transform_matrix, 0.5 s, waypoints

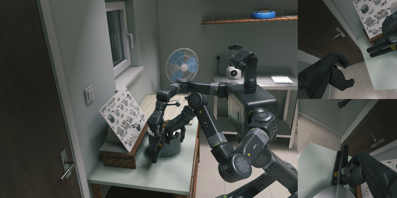R 531 23 201, 0 -1 -100, 57 82 -1, 11, tips 15 28 124, 16 65 125, 6 43 67, -10 40 59, -21 40 54. L 459 261 304, 0 0 -100, -100 -2 0, 44, tips 15 -17 124, 24 -76 125, 6 -77 126, -10 -41 66, -21 -39 60. Base. Camera 546 1216 911, 2 -93 -38, -100 1 -7
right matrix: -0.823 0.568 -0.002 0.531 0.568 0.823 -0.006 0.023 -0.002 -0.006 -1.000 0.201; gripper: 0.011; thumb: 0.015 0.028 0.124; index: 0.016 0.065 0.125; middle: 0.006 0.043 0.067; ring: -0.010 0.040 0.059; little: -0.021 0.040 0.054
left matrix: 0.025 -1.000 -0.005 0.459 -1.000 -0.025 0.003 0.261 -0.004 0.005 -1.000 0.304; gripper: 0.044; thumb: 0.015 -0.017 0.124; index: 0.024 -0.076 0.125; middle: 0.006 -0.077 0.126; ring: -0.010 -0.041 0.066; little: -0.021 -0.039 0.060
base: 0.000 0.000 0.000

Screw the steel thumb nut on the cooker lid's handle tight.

right matrix: 0.066 0.998 -0.009 0.532 0.998 -0.066 0.000 0.023 0.000 -0.009 -1.000 0.201; gripper: 0.000; thumb: 0.016 0.037 0.122; index: 0.017 0.058 0.123; middle: 0.006 0.044 0.063; ring: -0.010 0.042 0.056; little: -0.021 0.041 0.052
left matrix: 0.025 -1.000 -0.005 0.459 -1.000 -0.025 0.005 0.261 -0.005 0.005 -1.000 0.304; thumb: 0.015 -0.018 0.124; middle: 0.006 -0.076 0.126; little: -0.022 -0.039 0.060
